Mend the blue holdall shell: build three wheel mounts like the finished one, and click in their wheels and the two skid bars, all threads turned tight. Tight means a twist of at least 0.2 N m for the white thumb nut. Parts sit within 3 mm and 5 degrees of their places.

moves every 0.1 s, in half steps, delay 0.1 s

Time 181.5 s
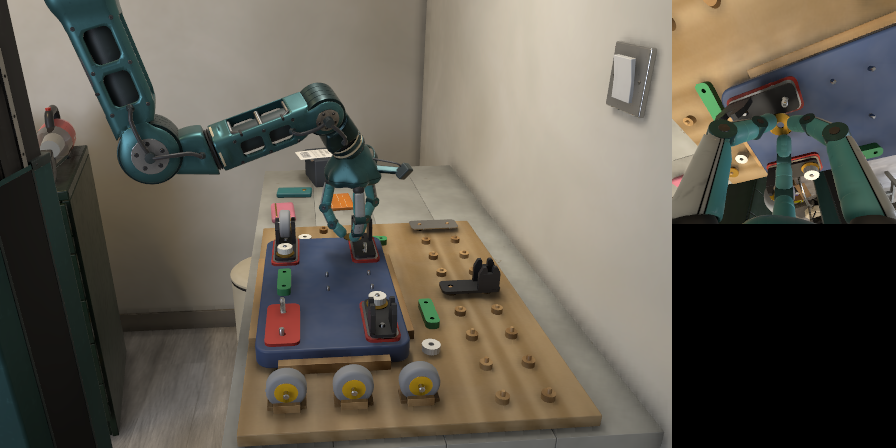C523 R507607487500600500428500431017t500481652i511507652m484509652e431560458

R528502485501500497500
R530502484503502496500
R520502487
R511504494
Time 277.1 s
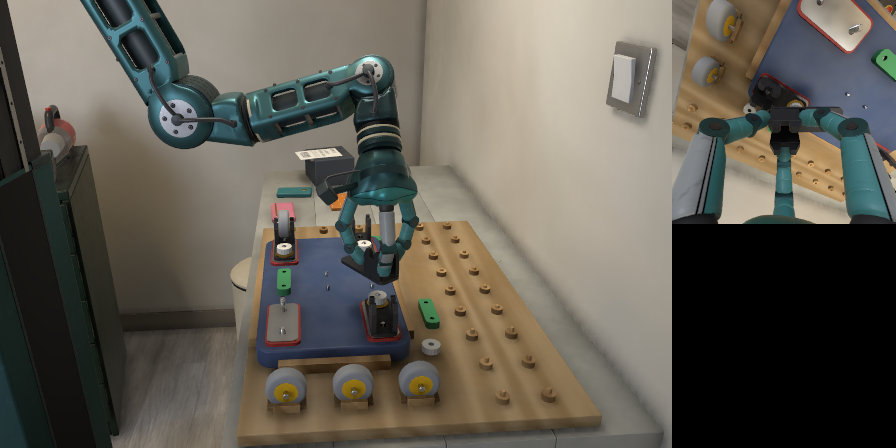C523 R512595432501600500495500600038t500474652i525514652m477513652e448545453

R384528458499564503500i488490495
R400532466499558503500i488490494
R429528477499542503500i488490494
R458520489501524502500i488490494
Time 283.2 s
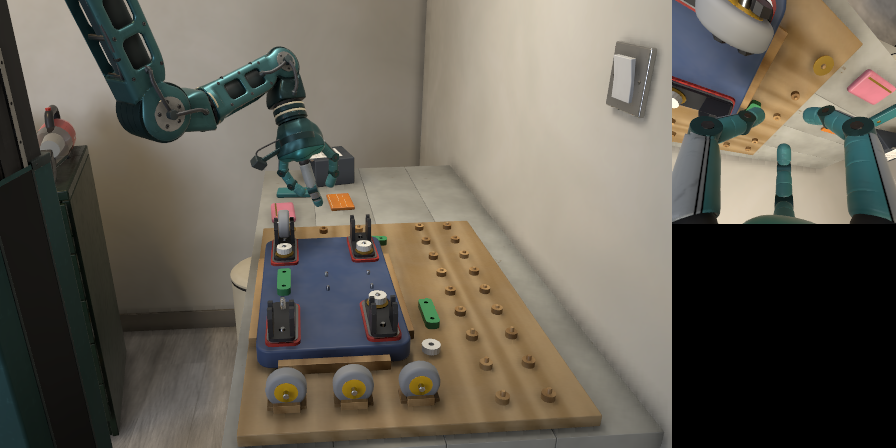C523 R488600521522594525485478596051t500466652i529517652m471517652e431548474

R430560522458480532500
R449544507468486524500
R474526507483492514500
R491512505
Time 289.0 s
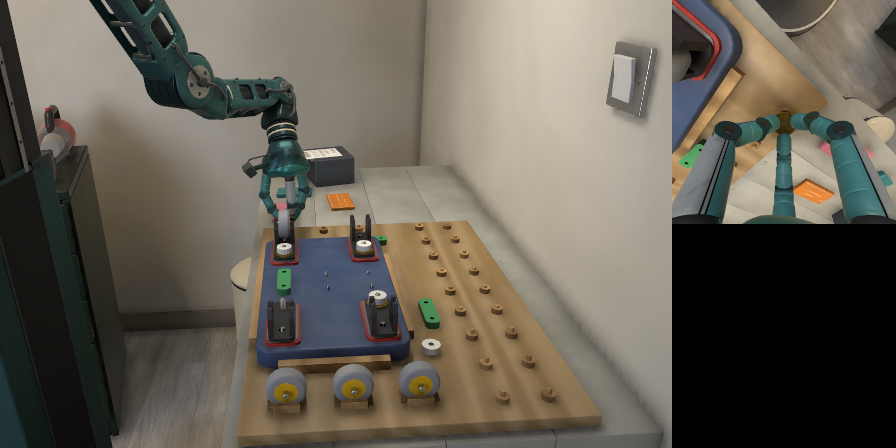C523 R475615529501600502471498596017t500485652i516509653m485509653e435541490

R532438483520488482500
R526432459513486486500i494497497m506497497
R517432439504486491500t500504498m507496496
R513442423499484494500t500505498i493496496
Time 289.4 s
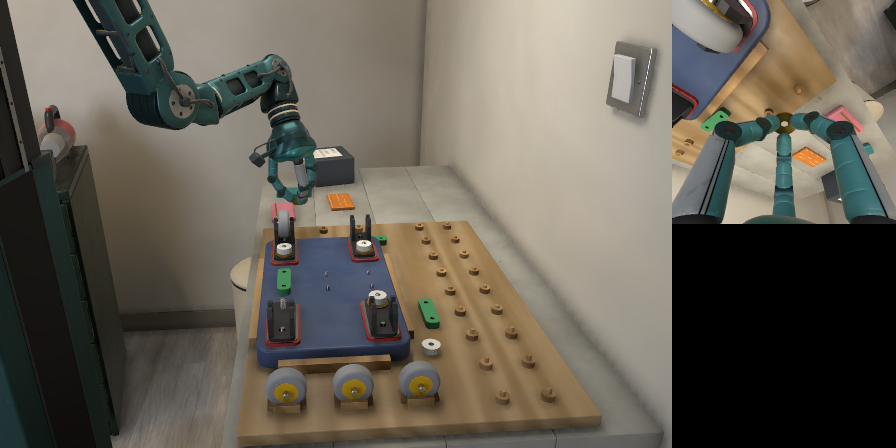C523 R481603525511598515463490592017t500485652i516509653m485509653e431546479

R511456415495482496500
R508472405491482496500
R504484398490482499500
R495494394486482503500
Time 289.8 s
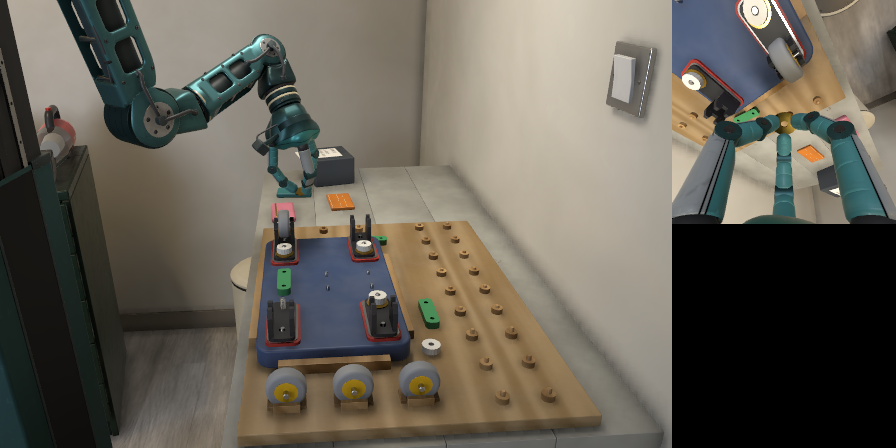C523 R484593508513598514452493587017t500485652i516509652m485509653e425550467

R486498394484482509500
R478500396482482512500
R474502398483484514500
R482504399488482511500
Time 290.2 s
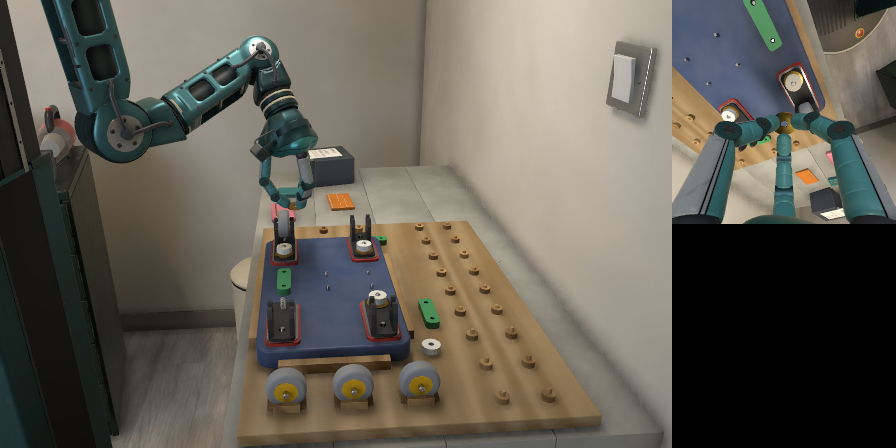C523 R481592486506600506441499581017t500485652i516509652m485509653e418552457

R491510400494480506500
R500520402496480502500
R502528408498480501500
R505538416499480498500
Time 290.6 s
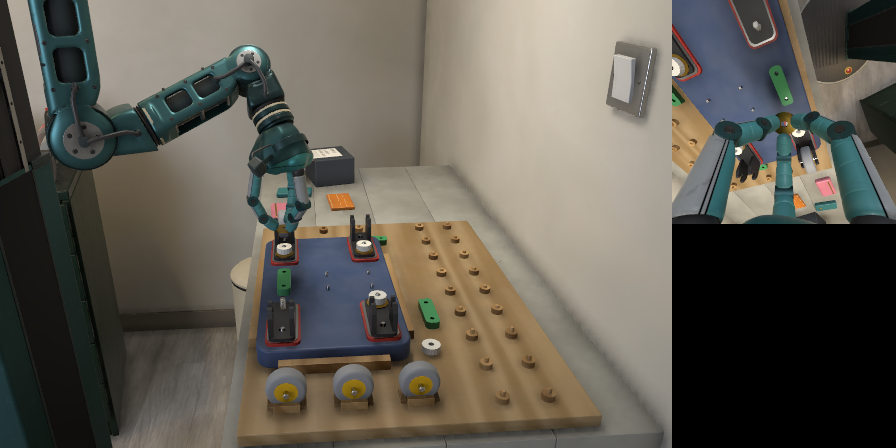C523 R479594464500600500430500572017t500485652i516509652m485509653e408552451

R504546423499482498500
R502546436499484498500
R502540449499488498500
R503530467499492498500
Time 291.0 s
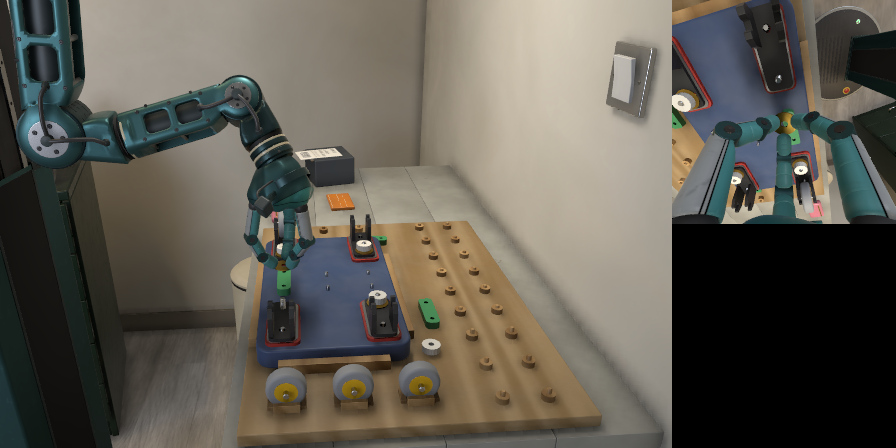C523 R479602448500600501421499562017t500485652i516509652m485509653e401551452

R502520483
Rt500504498i494496497m506496497
Rt500503499i495497498m505497498
R500500500
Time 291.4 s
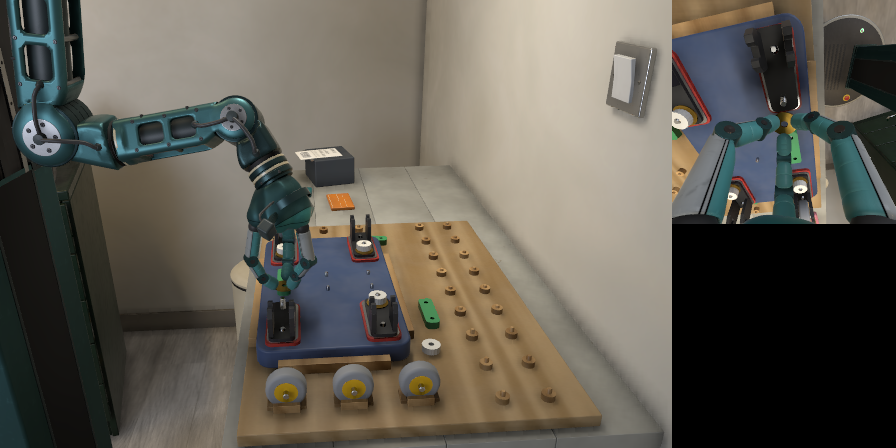C523 R480607443500600500419500559017t500485652i516509652m485509653e399551453

hold
Rm505497497
hold
hold
R500502484
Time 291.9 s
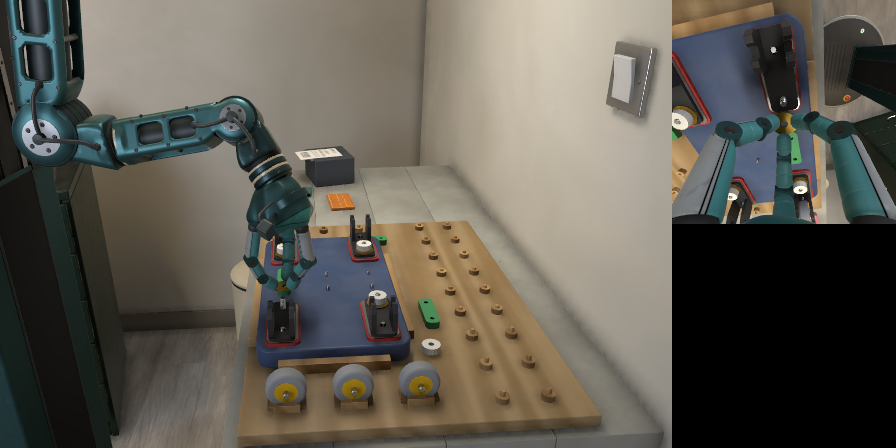C523 R480607443500600500419500559017t500485652i516509652m485509653e399551453

R499504469
R499502469
R498502479
R499504489
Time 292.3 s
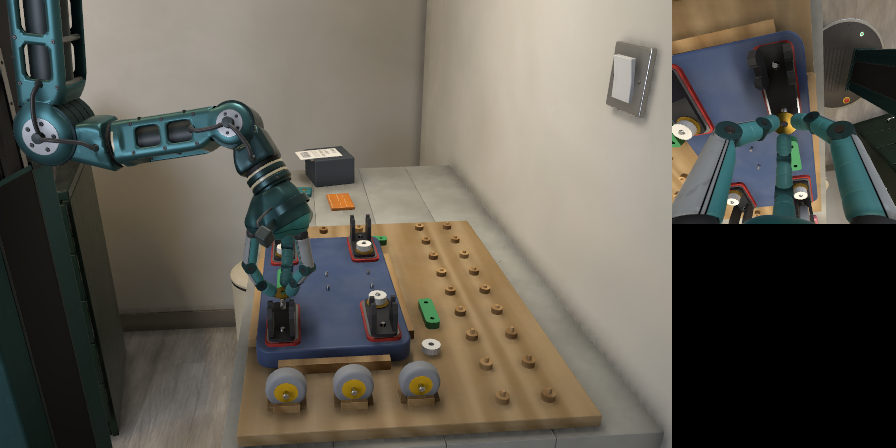C523 R480608439500600500419500559017t500485652i516509652m485509652e399551454

R499510498
R500520500
R500526500
R500522500
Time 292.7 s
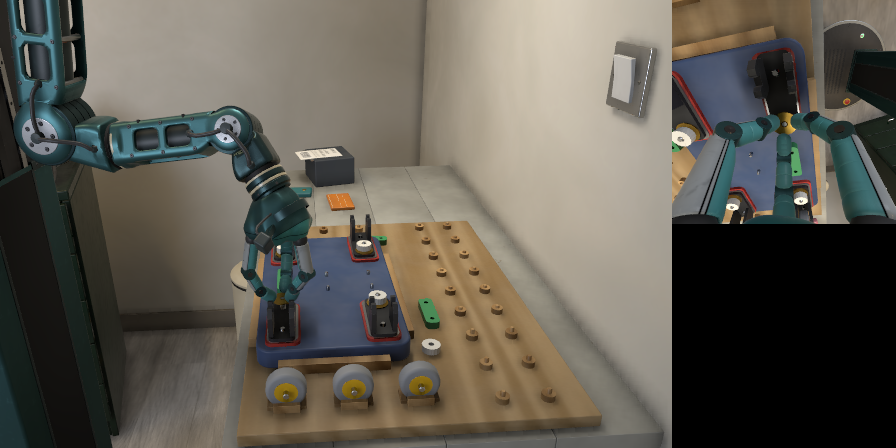C523 R480610438500600500419500559017t500485652i516509652m485509652e399551455

R502512499
R500504500
R500502500
hold
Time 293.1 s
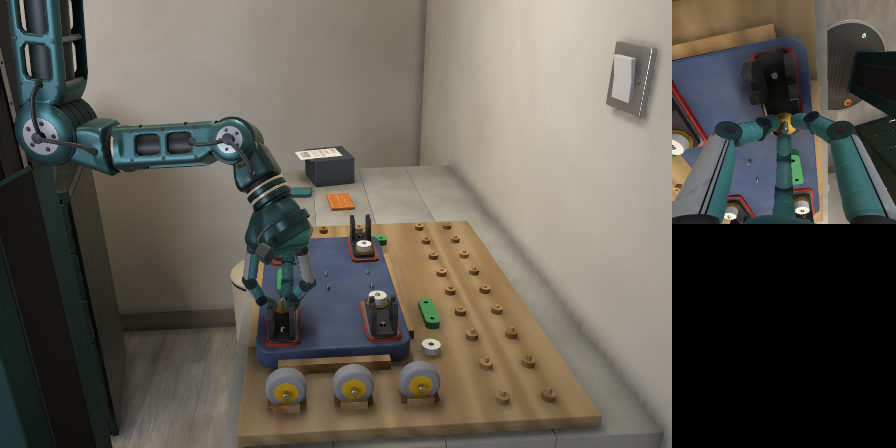C523 R480613437500600500419500559017t500485652i516509652m485509652e400551455

hold
Rm505497498
R500500500t500499499i498499499m502499499
Rt500495500i502501500m498501500
Rt500494500i503502500m497502500
Rm496502500
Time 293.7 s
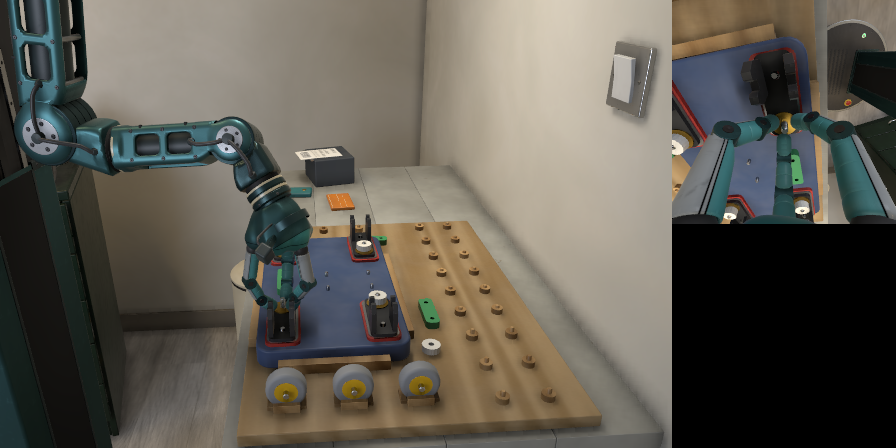C523 R480613437500600500419500559018t500484652i516509652m485509652e400551454

hold
hold
R500496500
R502488499
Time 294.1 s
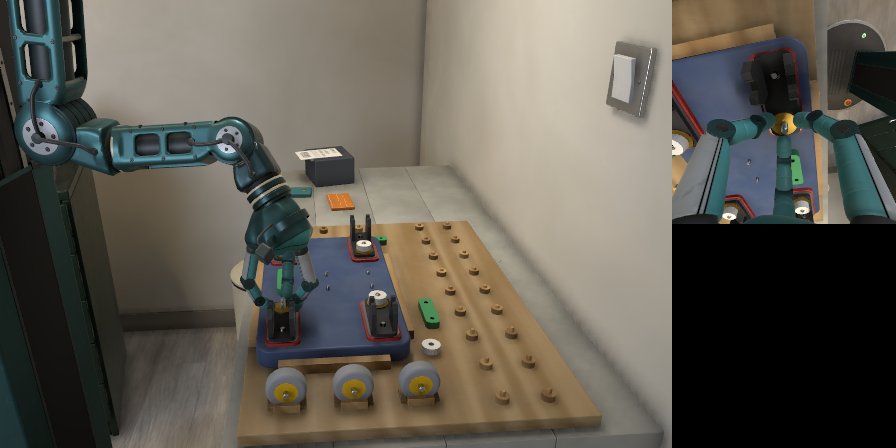C523 R480613437500600500419500559026t500479652i518511652m481511652e400551454

R506476499502498499500
R527462492500494500500
R561452483500488500500
R593450475500482500500
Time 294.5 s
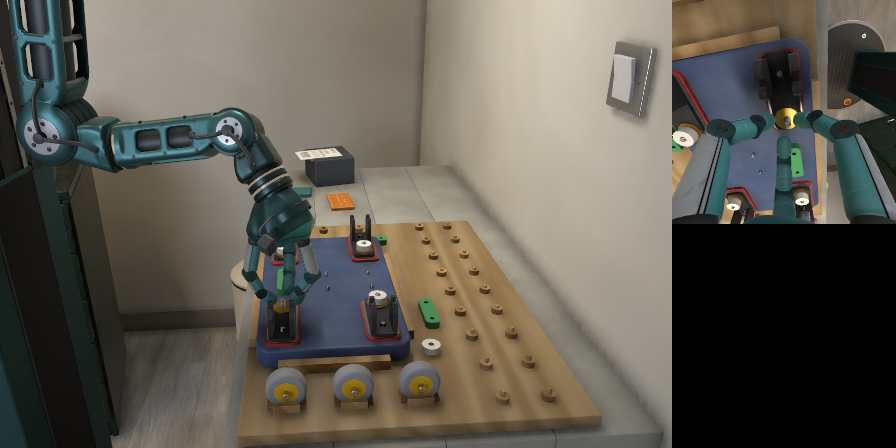C523 R482608437501600500418500558026t500479652i519511653m481511652e401551455

R613454469499478503500
R603464472498478501500
R569478481500486500500
R533490489500492500500
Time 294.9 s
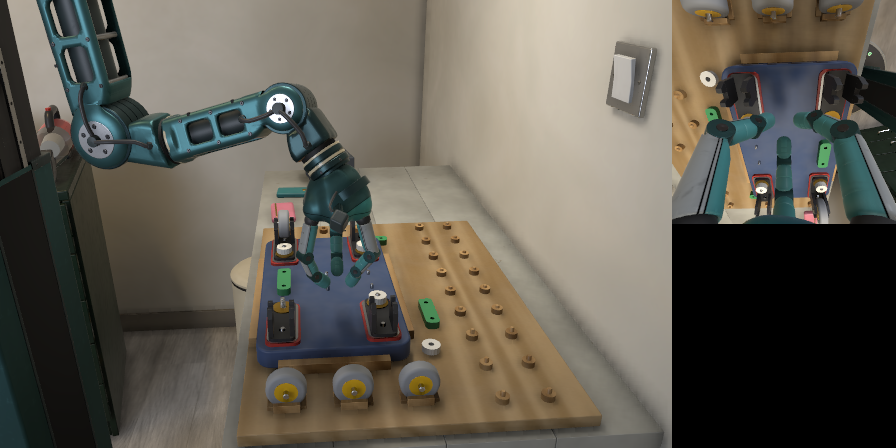C523 R503599431500600500411500545026t500479652i519511653m481511652e423552451

hold
R500498500
hold
hold
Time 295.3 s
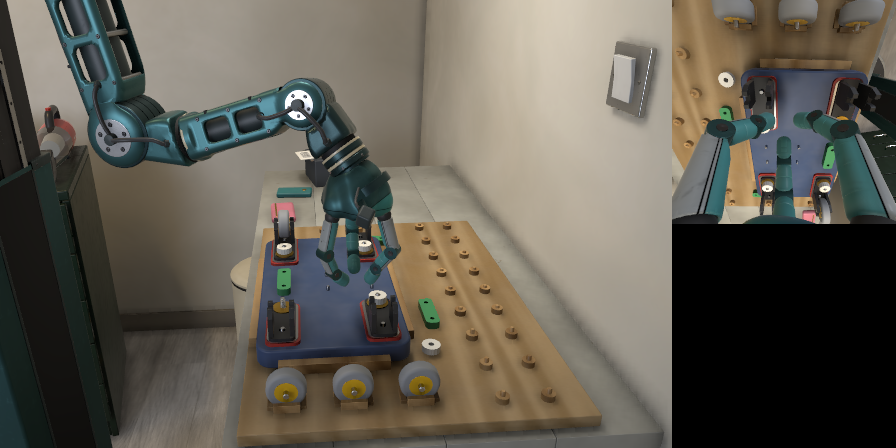C523 R507597430500600500409500542026t500479652i519511653m481511652e427551450

hold
hold
hold
R498500501
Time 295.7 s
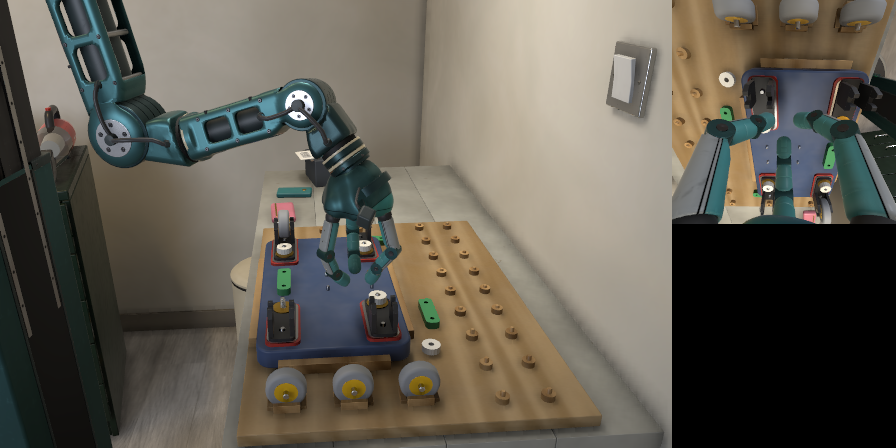C523 R507598430500600500409500542026t500479652i519511653m481511652e427551450

R499500503 B500500499
R502500504 B500500497
B500500496
R501500502 B500500494
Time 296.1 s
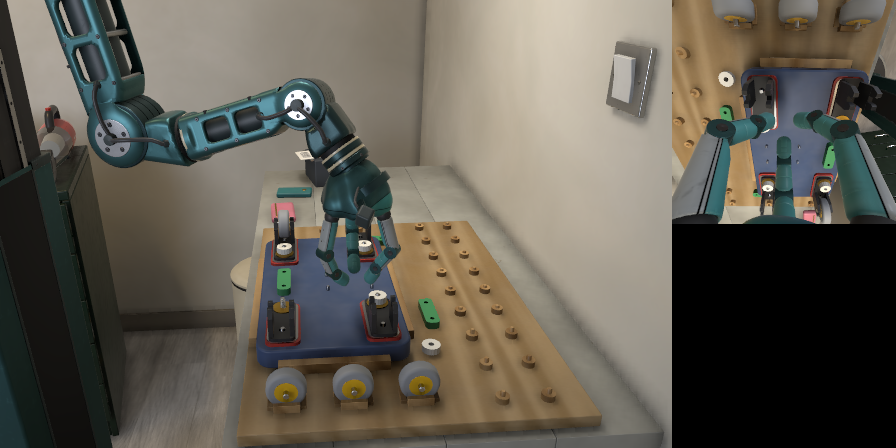C523 R507598430500600500409500542026t500479652i519511653m481511652e427551450

R500500504500498500500 B500500493
R500500509 B500500492
R501500511500496500500 B500500492
R504500512 B500500491
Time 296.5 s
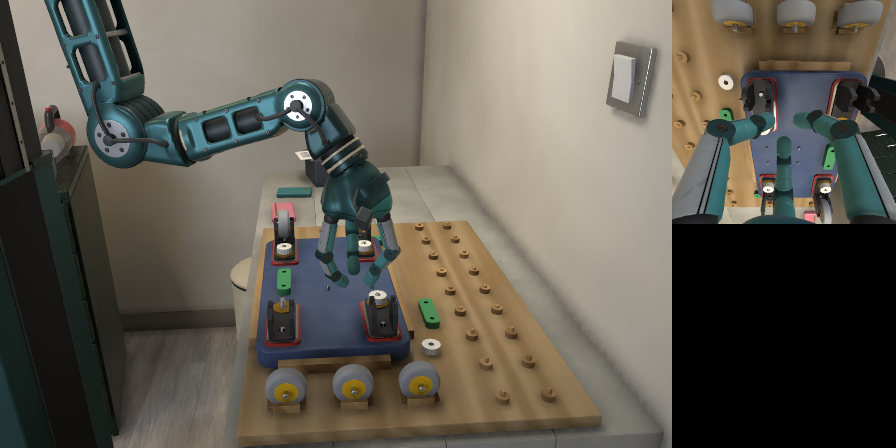C523 R507598429500600500410500543026t500479652i519511653m481511652e427551450

R505500513500496500500 B500500489
R503500514 B500500488
R501500515500496500500 B500500487
R503500519500496500500 B500500487
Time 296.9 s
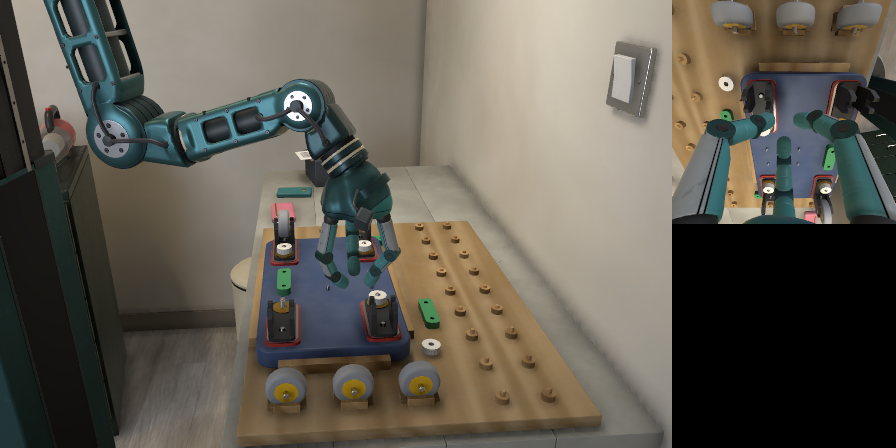C523 R506598428500600500410500544026t500479652i519511653m481511652e427551449

R504500520500494500500 B500500485
R507500521500494500500 B500500484
R505500522500494500500 B500500483
R506500524500494500500 B500500483
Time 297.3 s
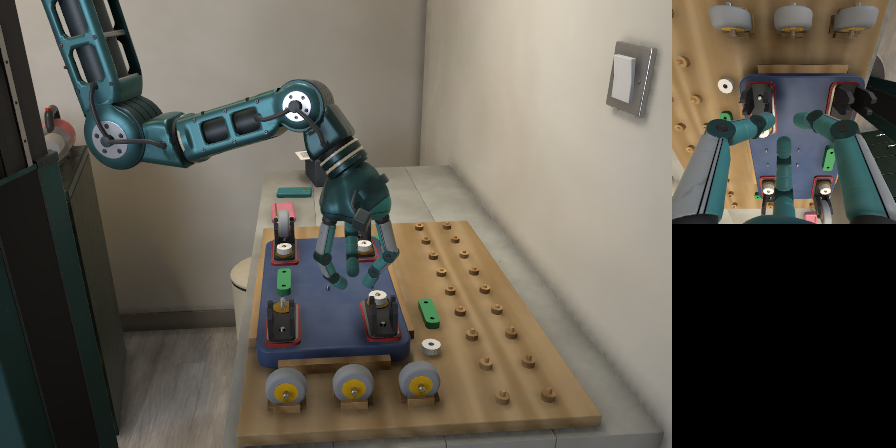C523 R506598428500600500410500544026t500479652i519511653m481511652e427551449

R505500527502494499500 B500500482
R506500528502494499500 B500500481
R506500528500492500500 B500500480
R507500530500492500500 B500500479
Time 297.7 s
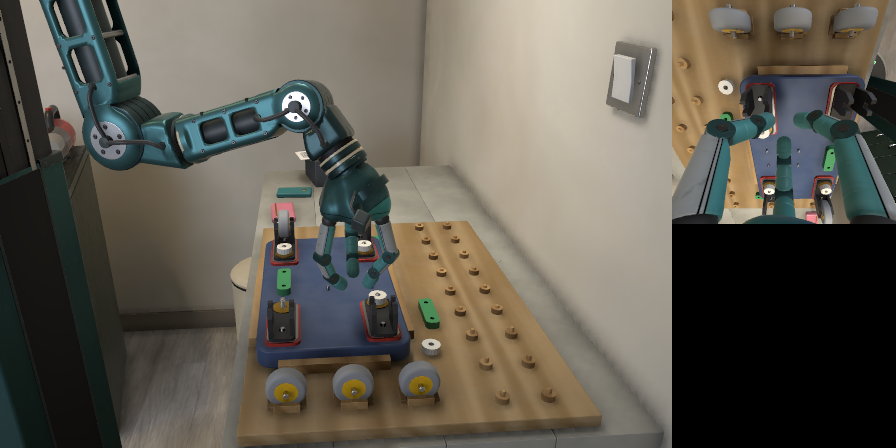C523 R506598427500600500411500545026t500479652i519511653m481511652e426551448

R507500530500492500500 B500500479
R508500532500492500500 B500500478
R508500532500492500500 B500500477
R509500534500492500500 B500500477
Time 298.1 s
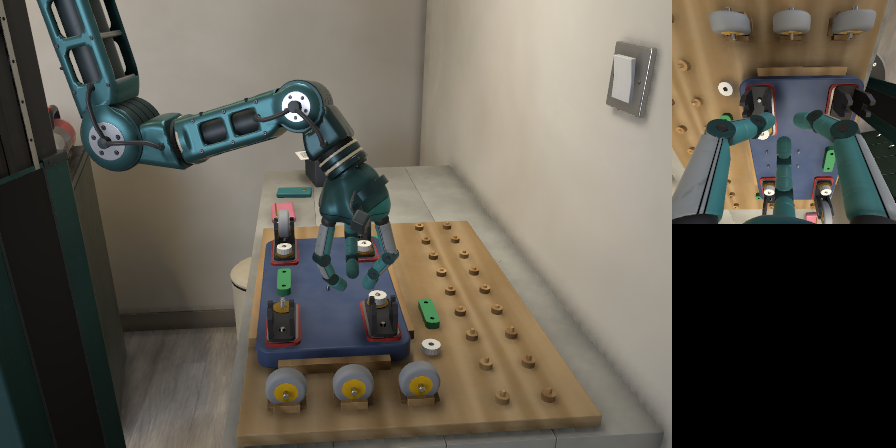C523 R506598427500600500411500545026t500479652i519511653m481511652e426551447

R508500536500490500500 B500500477
R508500536502490499500 B500500476
R508500536502490499500 B500500475
R508500536500492500500 B500500475
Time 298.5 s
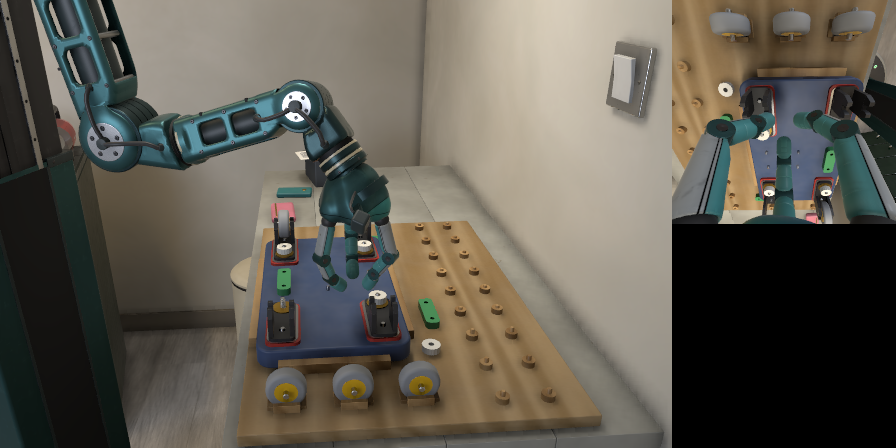C523 R506598426500600499411500545026t500479652i519511653m481511652e426551445

R509500538500490500500 B500500475
R510500540500490500500 B500500474
R510498540500490500500 B500500474
R510498540500490500500 B500500474
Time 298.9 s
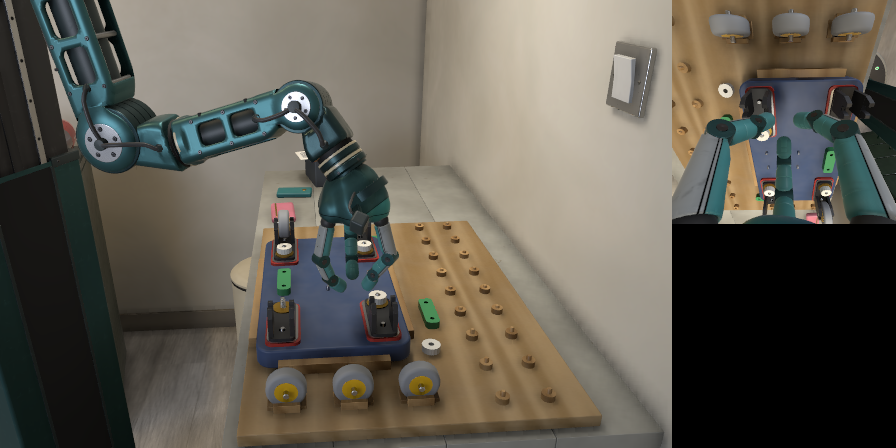C523 R506598426500600499411500546026t500479652i519511653m481511652e426551444

R510500540502490499500 B500500474
R510500540502490499500 B500500474
R508500541500490500500 B500500474
R508500541500490500500 B500500474
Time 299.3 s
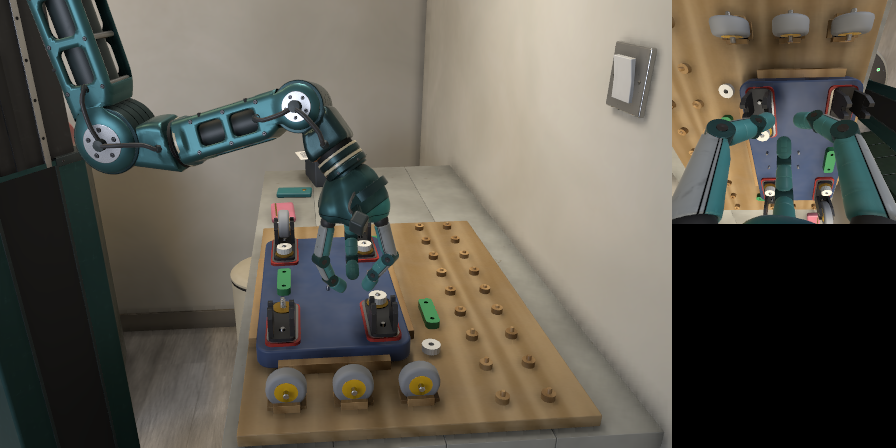C523 R506598426500600500411500546026t500479652i519511653m481511652e425551443

R511500542501488502500 B500500473
R511500542503488501500 B500500474
R511500542502490499500 B500500474
R508500541500490500500 B500500475
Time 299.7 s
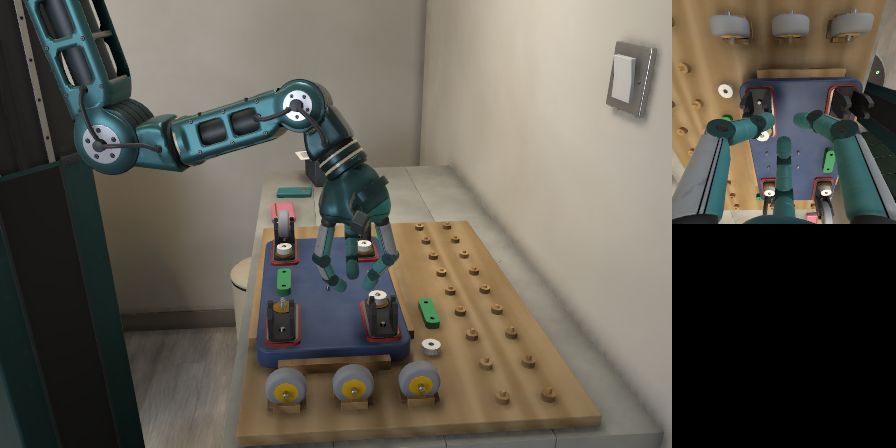C523 R506598426500600500411500545026t500479652i519511653m481511652e426551442

R508500541500490500500 B500500474
R510500540500490500500 B500500475
R510500540500490500500 B500500475
R510500540500490500500 B500500476
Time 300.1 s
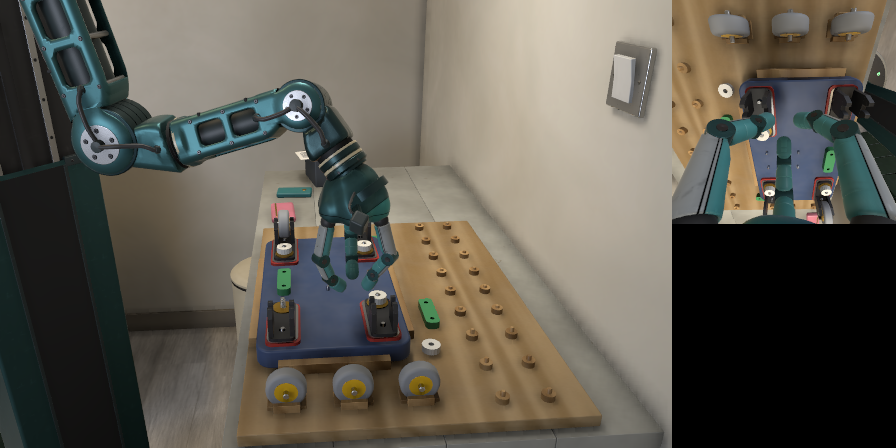C523 R506598426500600499411500546026t500479652i519511653m481511652e425551441

R509500538502490499500 B500500476
R509500538502490499500 B500500477
R509500538500490500500 B500500478
R508500536500490500500 B500500478
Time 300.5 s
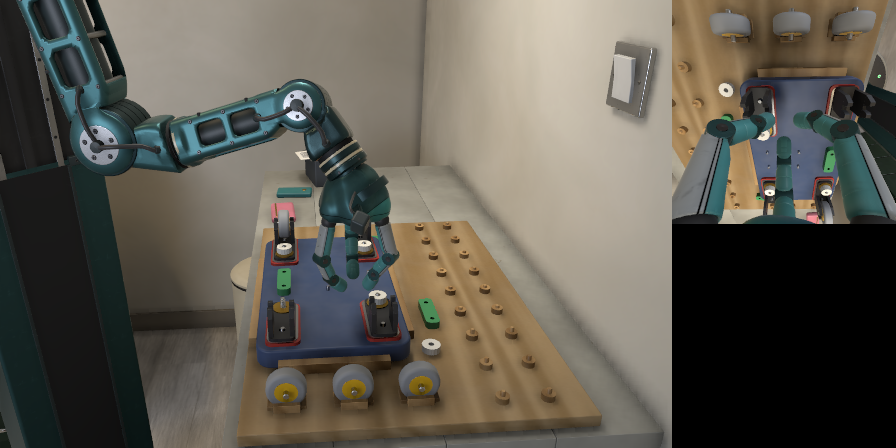C523 R506598426500600500411500545026t500479652i519511653m481511652e425550440

R508500536500490500500 B500500479
R507500535500492500500 B500500479
R509498534500492500500 B500500480
R508498532502492499500 B500500481
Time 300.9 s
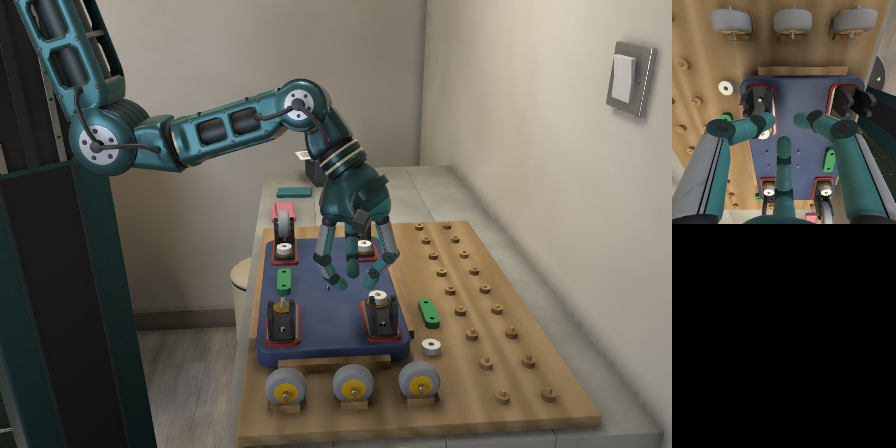C523 R506598427500600499411500545026t500479652i519511653m481511652e425550439

R507500530502492499500 B500500482
R505500531500492500500 B500500483
R507500530500492500500 B500500483
R506500528500492500500 B500500484
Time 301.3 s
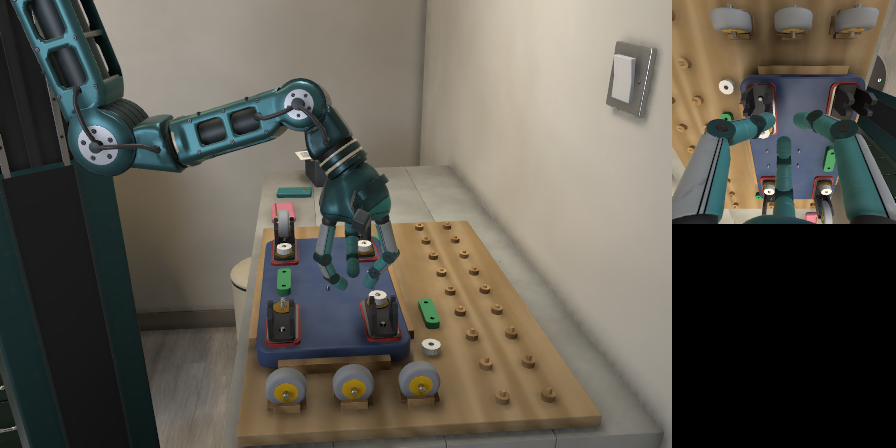C523 R506598428500600499410501544026t500479652i519511653m481511652e425550439

R505500527501494502500 B500500485
R506500524501494502500 B500500487
R506500524502494499500 B500500488
R505500522502494499500 B500500488
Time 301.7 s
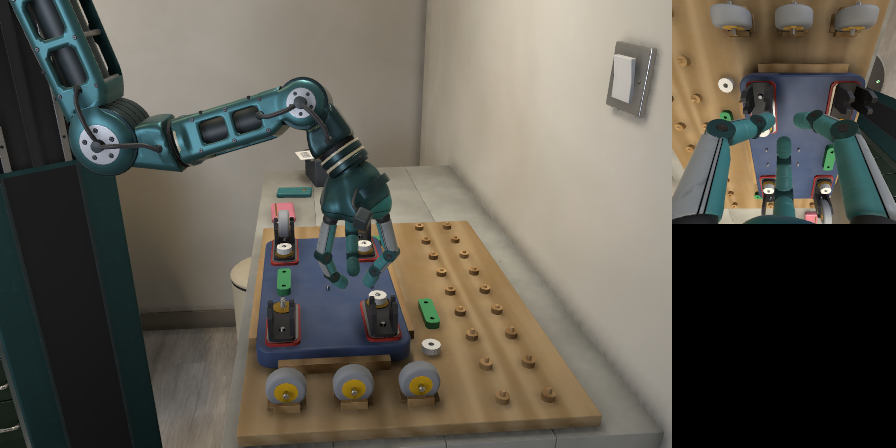C523 R506598428499600500410500544026t500479652i519511653m481511652e426550439

R504500520500496500500 B500500489
R503500519500496500500 B500500490
R502500517500496500500 B500500492
R503500514500496500500 B500500493
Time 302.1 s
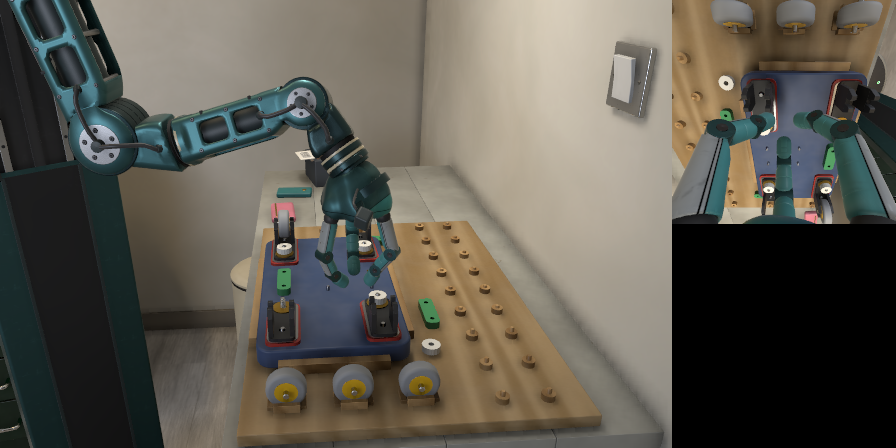C523 R507598429500600500410500543026t500479652i519511653m481511652e425550438

R505500513500496500500 B500500494
R504500512500496500500 B500500495
R503500510 B500500496
R502500508500498500500 B500500497
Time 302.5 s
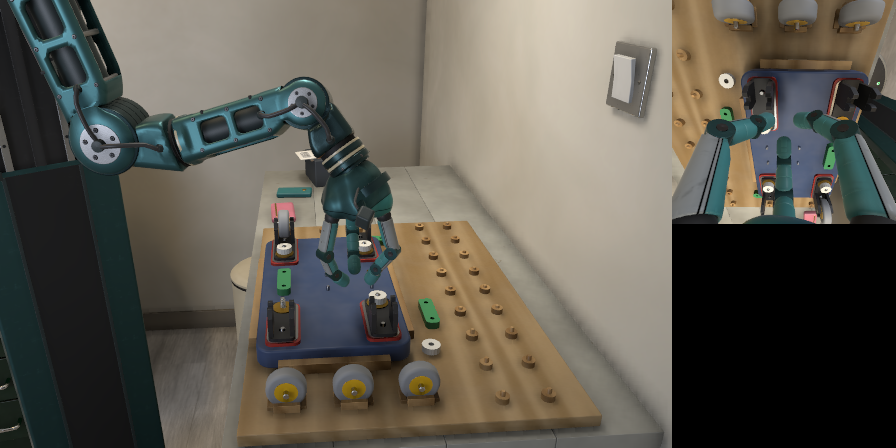C523 R507598430500600500409500542026t500479652i519511653m481511652e426550438

R501500506
R501500506500498500500
hold
R500498504
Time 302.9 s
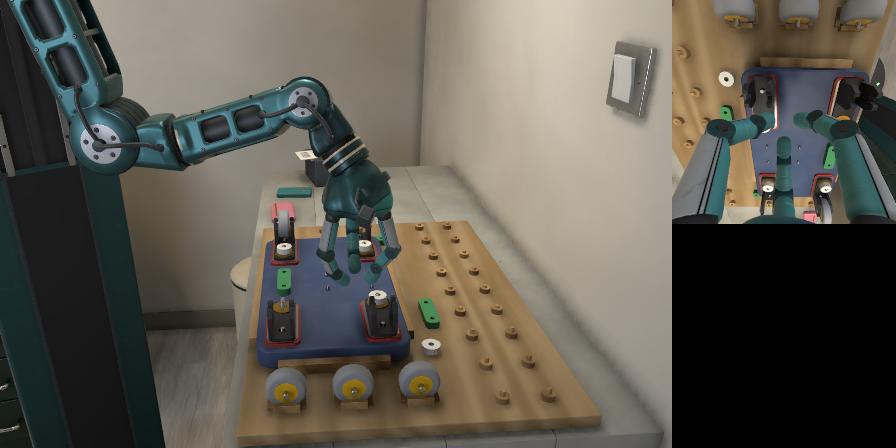C523 R507598431500600500409500542026t500479652i519511653m481511652e426550438

hold
hold
hold
R500488500t500495500i504502500m496502500
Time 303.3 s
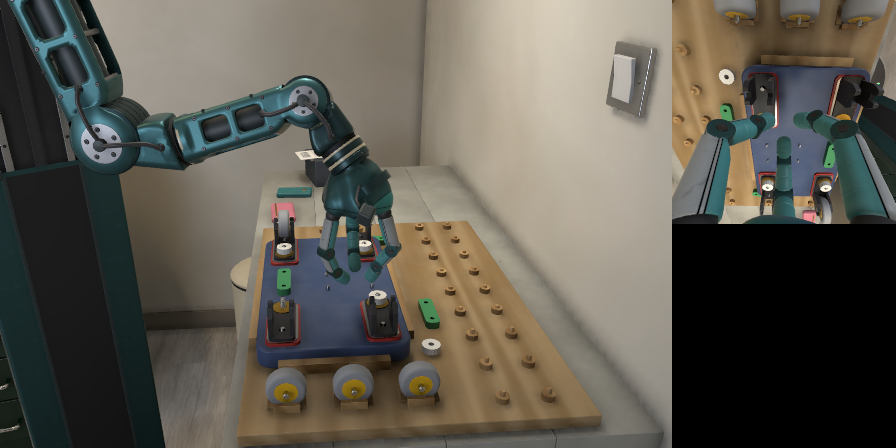C523 R507598431500600500409500542026t500479652i519511653m481511652e426550439

R504480498t500494500i505503500m495503500
R518488495500496500500
R535504490500492500500
R570518478500486500500t500499500
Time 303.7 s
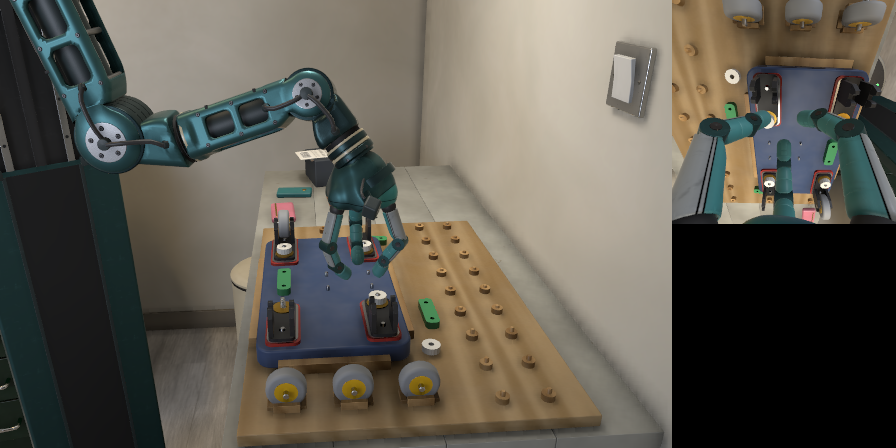C523 R509595431500600500408500540037t500474652i523513653m477513652e427549438

R599526469500482500500
R603538467502482499500
R588552473501484497500
R556568481501488497500
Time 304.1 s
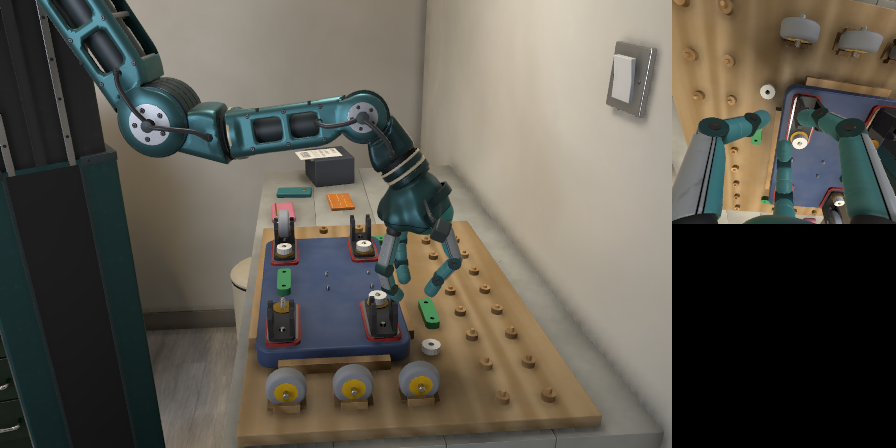C523 R528602425499600500404499529038t500473652i524514653m476514652e444543436

R527572490
R507558496499498498500
R501538502
R498520501
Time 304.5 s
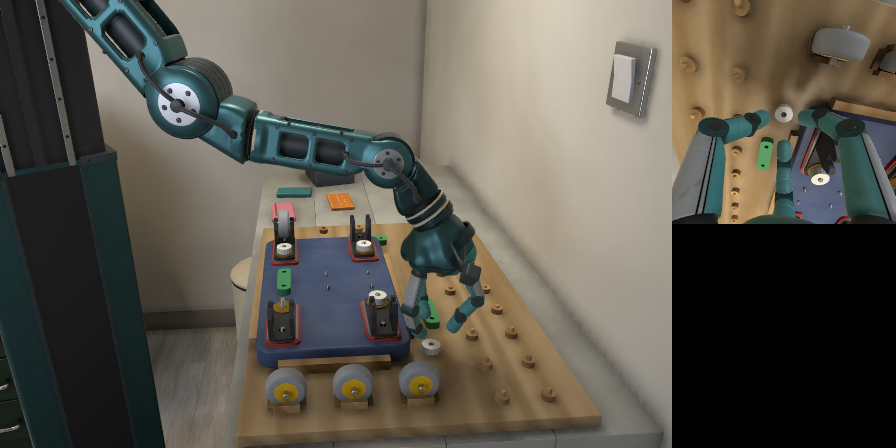C523 R534615423499600500403499525038t500473652i524514653m476514652e454536434

hold
hold
hold
hold
hold
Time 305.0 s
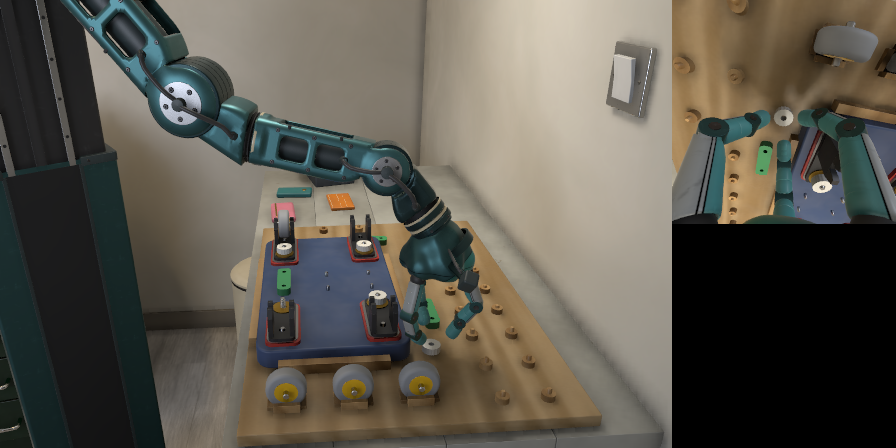C523 R534616423500600500403500525038t500473652i524514653m476514652e455536434

R501508502
R500516500
R500524500
R500528500
R500524500
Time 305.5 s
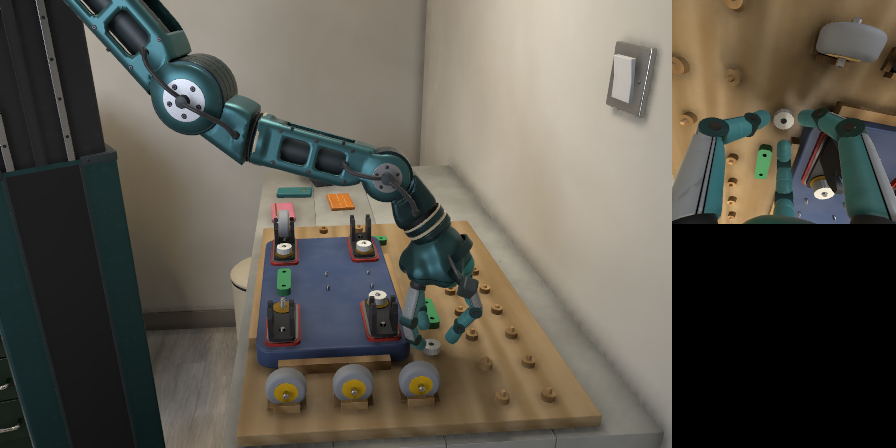C523 R534619423500600500403500525038t500473652i524514653m476514652e456535434

R500516500
hold
R500502500
hold
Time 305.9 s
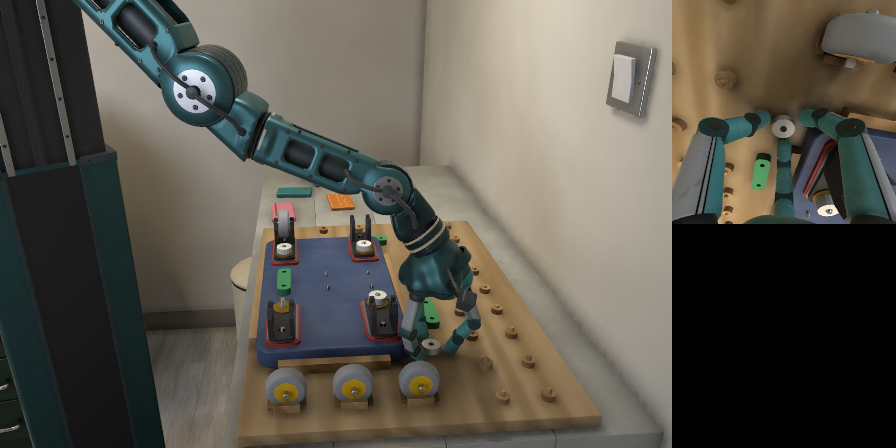C523 R534623423500600500403500525038t500473652i524514653m476514652e459532433

hold
Rt500502500i497498500m502499500
Rt500508500i493496500m507496500
Rt500511500i489494500m510494500
Rt500511500i491495500m510494500
Rt500503499i495497498m504498498
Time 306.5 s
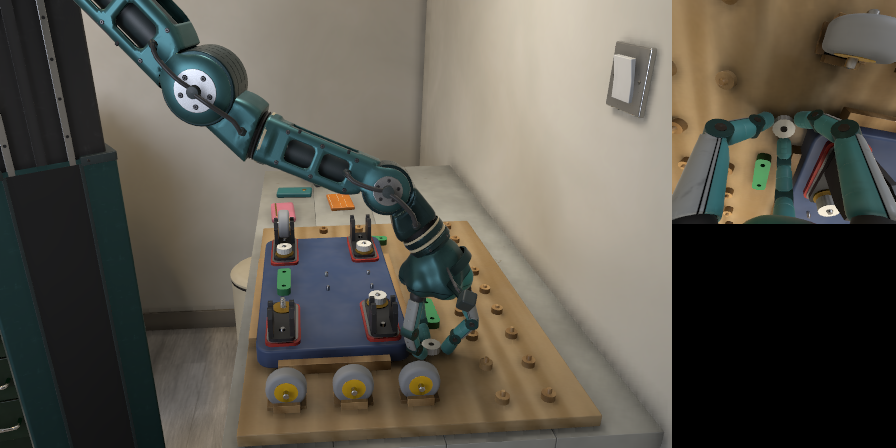C523 R534623423500600500403500525025t500480652i518510653m482511653e460532433

Rt500506496i490494493m509495494
Rt500511493i484491489m515491490
Rt500512494i484491490
hold
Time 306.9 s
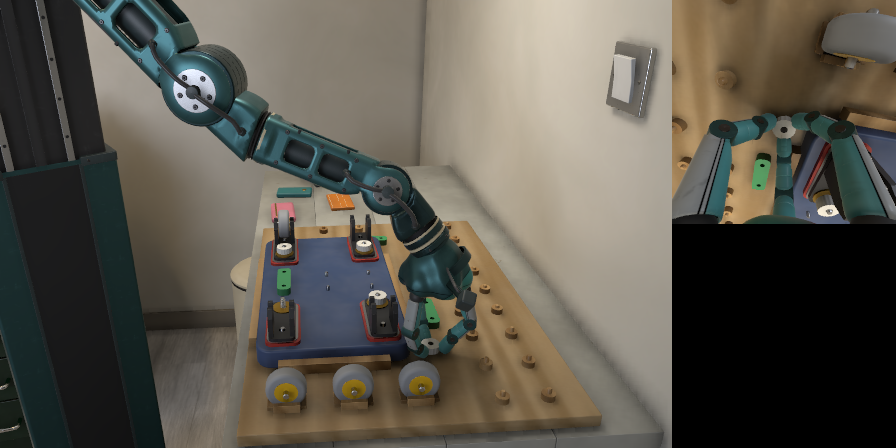C523 R534623423500600500403500525021t500481652i516509652m484509652e460532433

R500498500i485491492
R500494500
R500490500
R502484499
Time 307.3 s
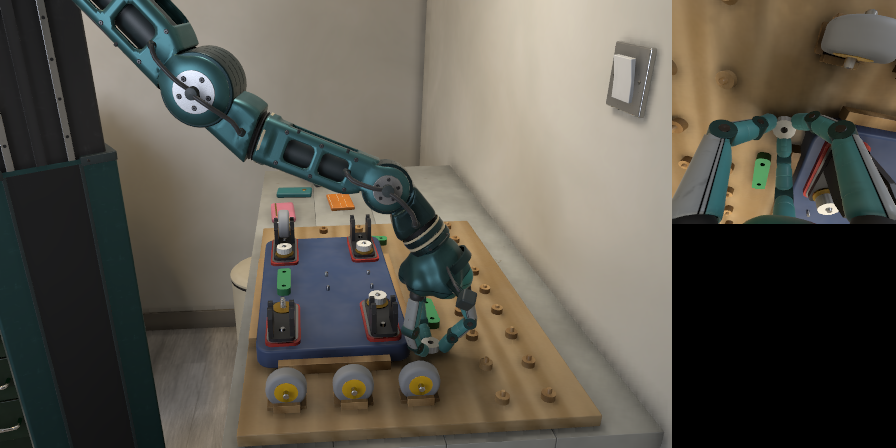C523 R534623423500600500403500525020t500482652i516509652m484509652e459533433

R500476500
R498464501
R494438501500502500500
R487416505500504500500
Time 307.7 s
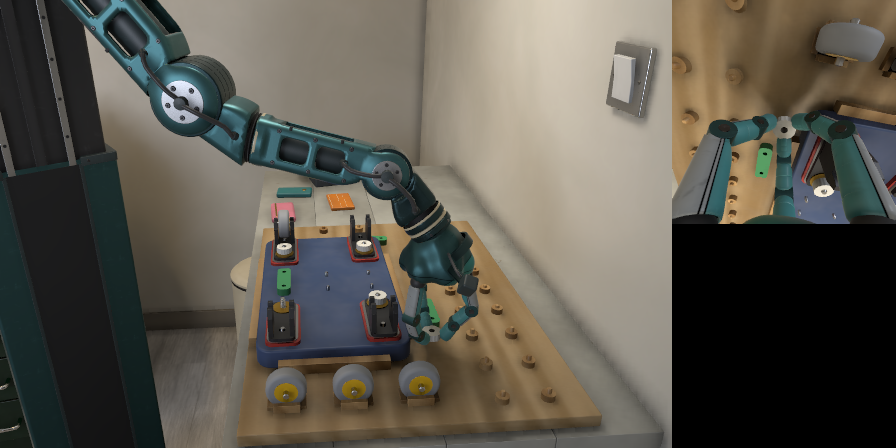C523 R534616423500600500403500525020t500482652i516509652m484509651e455536434

R460412515500510500500
R432424525500516500500
R401452535501524502500
R380478542501530502500
